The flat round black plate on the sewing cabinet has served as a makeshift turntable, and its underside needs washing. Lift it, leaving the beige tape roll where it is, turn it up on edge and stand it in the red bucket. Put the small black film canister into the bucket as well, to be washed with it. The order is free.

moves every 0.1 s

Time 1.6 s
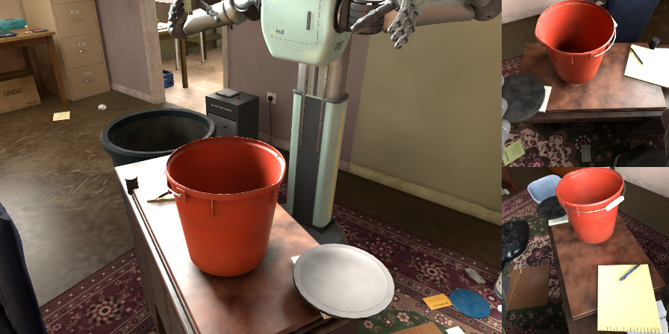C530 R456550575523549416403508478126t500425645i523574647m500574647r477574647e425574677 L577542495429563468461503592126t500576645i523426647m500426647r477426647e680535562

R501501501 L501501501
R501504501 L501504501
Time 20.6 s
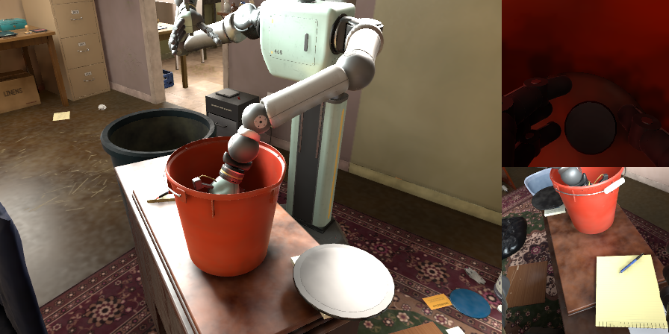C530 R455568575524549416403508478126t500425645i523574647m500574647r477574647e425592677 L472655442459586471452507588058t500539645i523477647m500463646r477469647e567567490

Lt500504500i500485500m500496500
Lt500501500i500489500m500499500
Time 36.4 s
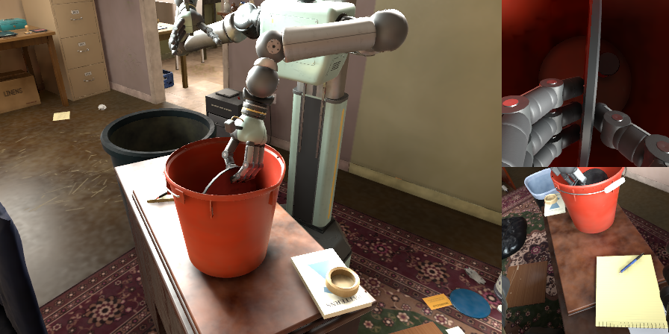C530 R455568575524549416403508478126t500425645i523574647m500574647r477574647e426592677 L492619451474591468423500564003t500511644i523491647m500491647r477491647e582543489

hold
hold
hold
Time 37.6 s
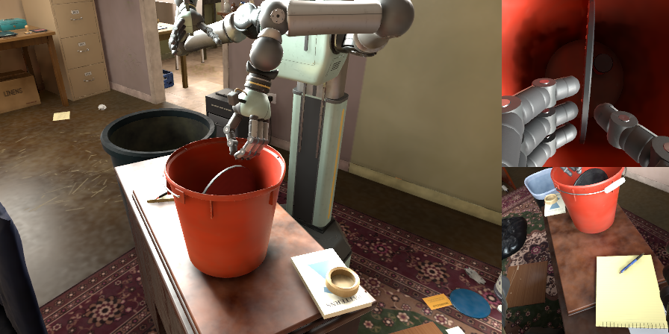C530 R456568575524549416403508477126t500425645i523574647m500574647r477574647e426592677 L494601454473591468423500564017t500519644i523484647m500484646r477484647e585535491

L506464506t500513501i500487500m500487500r500487500e502466514
L505467506t500513500i500487500m500488500r500487500e501473512
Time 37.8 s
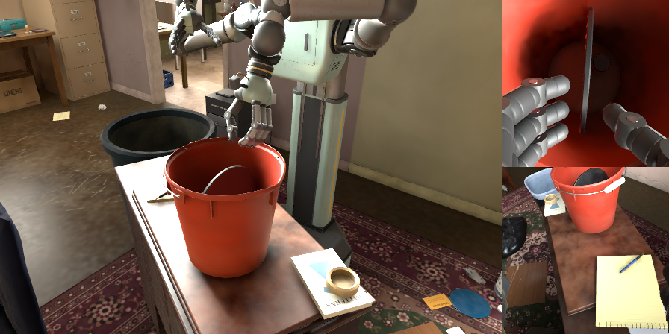C530 R456568575524549416403508478126t500425645i523574647m500574647r477574647e426592677 L495595455473591468423500564028t500524645i523478647m500478646r477478646e586527493

L505474505t500512500i500489500m500489500r500489500e500479510
L503482503t500508500m500492500r500492500e499483509
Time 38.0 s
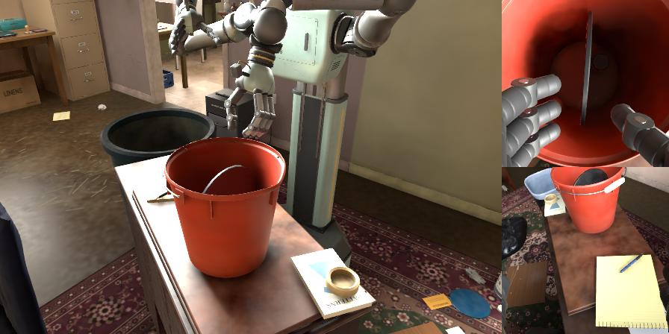C530 R456568575524549416403508478126t500425645i523574647m500574647r477574647e426592677 L496588456474591468423500564045t500533645i523470647m500470647r477470647e587523495

L502490502t500504500i500496500e498489507
L502496501e498494504
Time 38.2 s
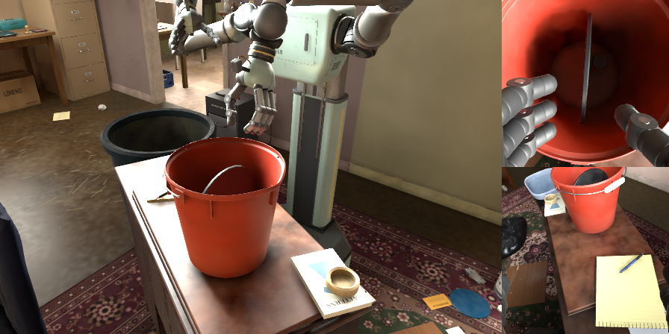C530 R456568575524549416403508478126t500425645i523574647m500574647r477574647e426592677 L496586456474591468423500564049t500535645i523468647m500467646r477467647e587521497

hold
hold
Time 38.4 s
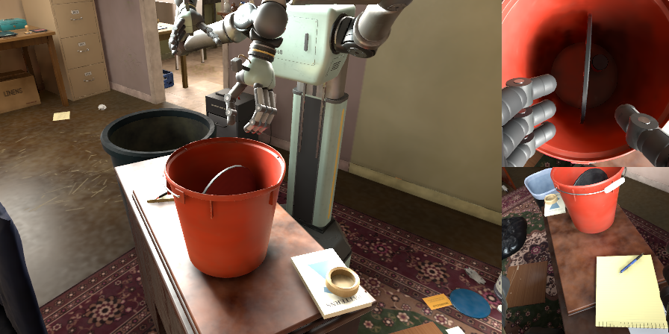C530 R455568575524549416403508478126t500425645i523574647m500574647r477574647e425592677 L496586456474591468423500564050t500535645i523467647m500467646r477467647e587520497

hold
hold
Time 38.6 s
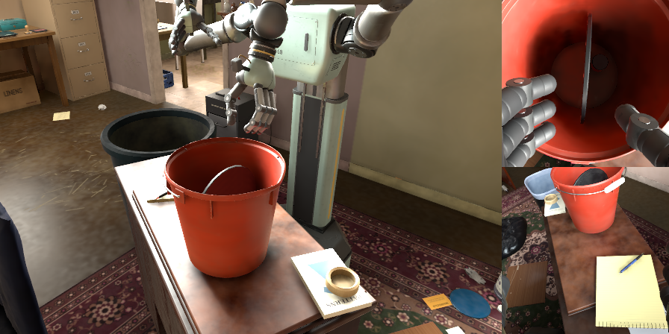C530 R456568575524549416403508478126t500425645i523574647m500574647r477574647e426592677 L496586456474591468423500564050t500535645i523467647m500467646r477467647e587520497

hold
L502501500
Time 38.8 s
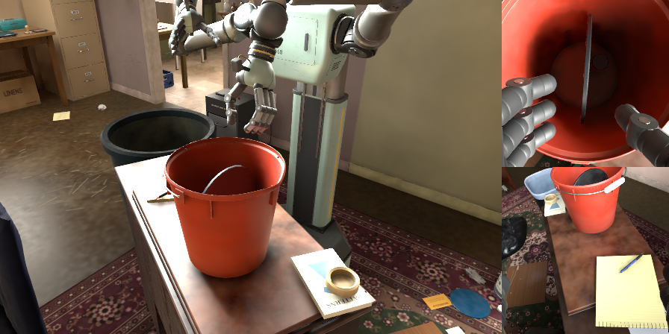C530 R456568575524549416403508478126t500425645i523574647m500574647r477574647e426592677 L496586456474591468423500564050t500535645i523467647m500467646r477467647e587520497

hold
hold
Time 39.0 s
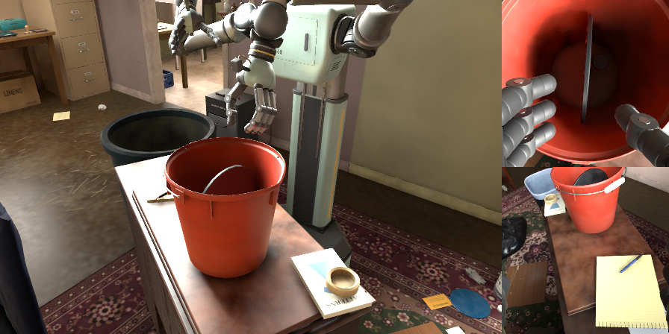C530 R456568575524549416403508478126t500425645i523574647m500574647r477574647e426592677 L496586456474591468423500564050t500535645i523467647m500467646r477467647e587520497

hold
hold
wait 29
done
